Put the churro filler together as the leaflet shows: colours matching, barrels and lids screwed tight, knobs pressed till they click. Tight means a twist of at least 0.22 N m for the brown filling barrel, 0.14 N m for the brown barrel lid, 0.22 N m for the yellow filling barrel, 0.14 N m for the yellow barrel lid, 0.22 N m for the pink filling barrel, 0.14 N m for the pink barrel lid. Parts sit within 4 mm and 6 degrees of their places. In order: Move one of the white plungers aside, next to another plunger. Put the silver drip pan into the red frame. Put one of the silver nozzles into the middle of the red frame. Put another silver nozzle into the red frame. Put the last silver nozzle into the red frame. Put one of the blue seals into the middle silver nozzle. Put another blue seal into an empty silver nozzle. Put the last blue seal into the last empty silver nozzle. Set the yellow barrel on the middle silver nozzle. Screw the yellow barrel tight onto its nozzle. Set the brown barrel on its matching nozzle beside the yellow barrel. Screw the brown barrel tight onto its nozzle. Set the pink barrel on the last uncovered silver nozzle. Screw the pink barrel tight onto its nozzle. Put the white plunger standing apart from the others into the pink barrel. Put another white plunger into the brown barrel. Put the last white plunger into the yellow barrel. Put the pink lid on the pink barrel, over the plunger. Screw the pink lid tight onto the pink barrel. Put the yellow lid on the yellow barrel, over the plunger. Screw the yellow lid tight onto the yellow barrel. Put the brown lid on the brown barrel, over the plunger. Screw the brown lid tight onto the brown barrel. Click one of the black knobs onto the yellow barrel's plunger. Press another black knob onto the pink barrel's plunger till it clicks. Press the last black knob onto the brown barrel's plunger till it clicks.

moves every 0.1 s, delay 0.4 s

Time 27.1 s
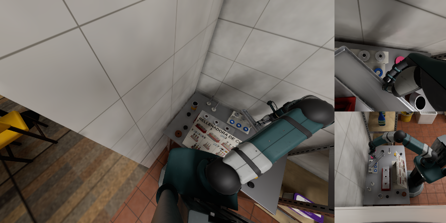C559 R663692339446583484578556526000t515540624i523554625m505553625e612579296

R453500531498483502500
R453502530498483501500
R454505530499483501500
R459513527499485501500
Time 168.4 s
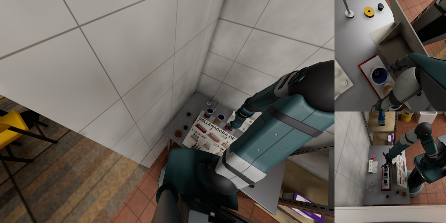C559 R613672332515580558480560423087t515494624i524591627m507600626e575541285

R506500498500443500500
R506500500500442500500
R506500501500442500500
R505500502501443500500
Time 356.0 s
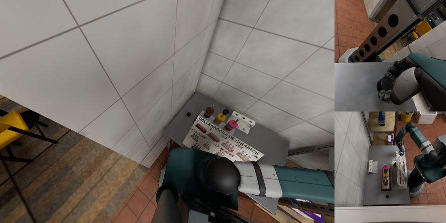C559 R643727238500599510400500498031t515523624i524568625m507569625e631595241

R500446500
R499445501
R498445503500499501500
R494446507500498501500
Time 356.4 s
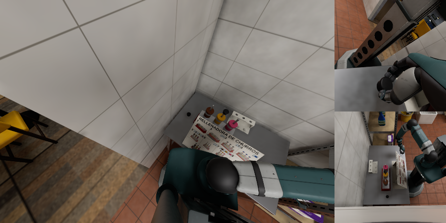C559 R643712238500599510400500498031t515522624i524568625m506568625e626581242

R489448512500497501500
R483454520500494501500
R478460527500492501500
R473467533500489501500
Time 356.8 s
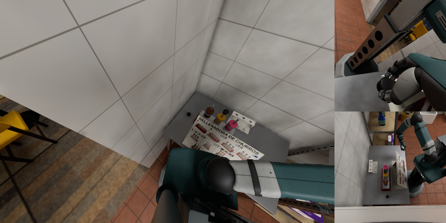C559 R642689238500599510400500498031t515522624i524568625m506568625e616564244

R470473536500487501500
R472477540501485501500
R477478543501483501500
R483479546500481501500
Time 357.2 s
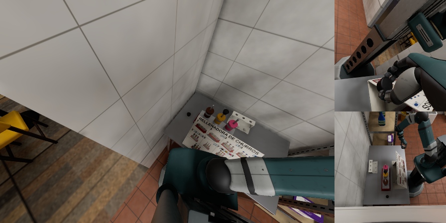C559 R635671248499600510401500489031t515522624i524568625m506568625e603550252

R489479548500481501500
R496480549501482501500
R502480550501483500500
R505483550501484500500
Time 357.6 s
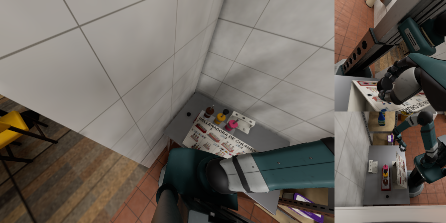C559 R624661265497600509406500466031t515522624i524568625m506568625e592542262

R504486550501484501500
R502491550501485501500
R499495550501486500500
R496498548501487500500
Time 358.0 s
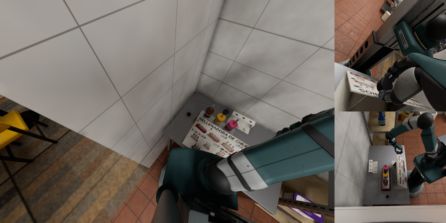C559 R622652287495600508417500444031t515522624i524568625m506568625e587541272

R494501547501487500500
R493504545501488500500
R492506542500489500500
R493506533500492500500
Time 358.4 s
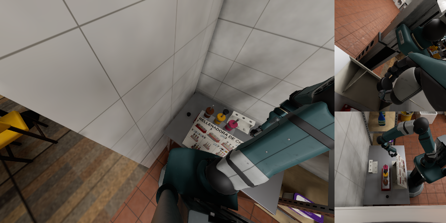C559 R621649308493600507431500428031t515522624i524568625m506568625e586545283

R495505523501494500500
R498503511
hold
hold
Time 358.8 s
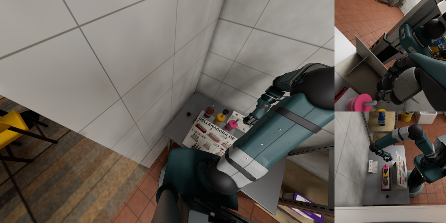C559 R618650326491600505444499417031t515522624i524568625m506568625e585551294

hold
hold
hold
R501507500
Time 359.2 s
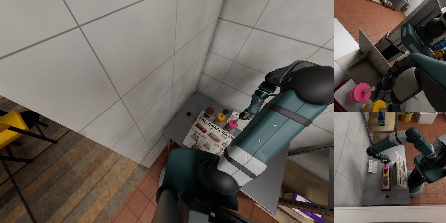C559 R617651331491599505447500415031t515522624i524568625m506568625e585552296

R501514500
R501517500
R500516499
R500512499501499500500
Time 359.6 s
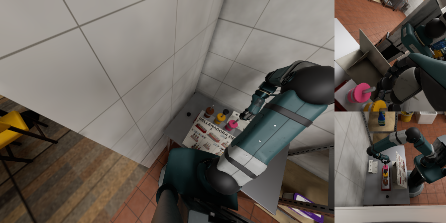C559 R617652331492599506447500415031t515522624i524568625m506568625e585552296

R500509499
R500508500
R500508500
hold
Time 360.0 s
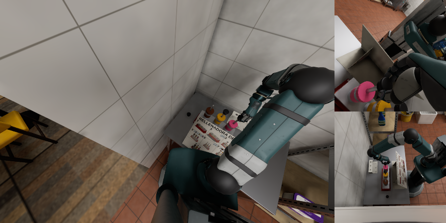C559 R617658330491599506447500415031t515522624i524568625m506568625e587554298

R500501500
hold
hold
R500503500t502525493i499487497m500488496
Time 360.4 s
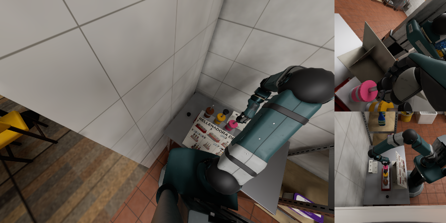C559 R617661330491599506448501415031t515522624i524568625m506568625e588556299

R500506500t503534488i498482495m500484494
R500508500t503535487m500483493
R500511500t503536486i497482494
R501512501t503536487
R501513501t504536487m499483493
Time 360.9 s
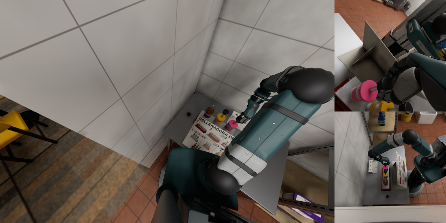C559 R617662331491599506448501415030t515523624i524567625m506567625e588556299

hold
R500513501
hold
hold
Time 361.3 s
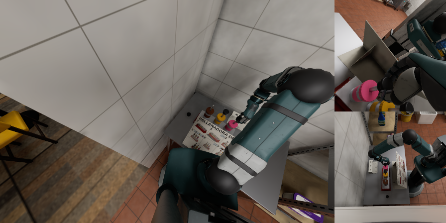C559 R618663331491599507448501415029t514523624i523567625m507567624e589556300

R500507501t502519496i499491498m499491498
R500503501t500501500i500499500m500499500
R500502501t500498500i500502500m500502500
Rt500496500i500504500m501504500
Rt500491500i500511500m500510500
Rt501490500i500513500m500513500
